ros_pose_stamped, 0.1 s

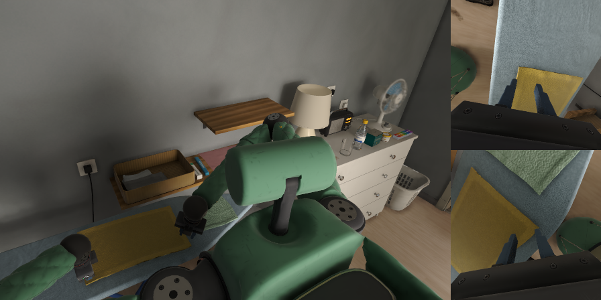R 508 34 56, 33 3 -94, -61 -76 -24, 37. L 519 411 54, 34 -2 -94, 94 4 33, 37. Base. Camera -256 344 975, 72 -45 -53, -50 -86 4
right_pose: {position: {x: 0.5083, y: 0.0341, z: 0.0561}, orientation: {x: -0.926, y: 0.339, z: -0.151, w: 0.074}}
right_gripper: {position: 0.0367}
left_pose: {position: {x: 0.5193, y: 0.4110, z: 0.0543}, orientation: {x: 0.684, y: 0.710, z: 0.110, w: 0.130}}
left_gripper: {position: 0.0366}
base: {forward: 0.0000, left: 0.0000, turn_left: 0.000}

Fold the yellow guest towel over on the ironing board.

right_pose: {position: {x: 0.5296, y: 0.0403, z: 0.0675}, orientation: {x: -0.936, y: 0.317, z: -0.140, w: 0.067}}
left_pose: {position: {x: 0.5232, y: 0.4004, z: 0.0621}, orientation: {x: 0.647, y: 0.747, z: 0.097, w: 0.119}}
base: {forward: 0.0000, left: 0.0003, turn_left: 0.001}
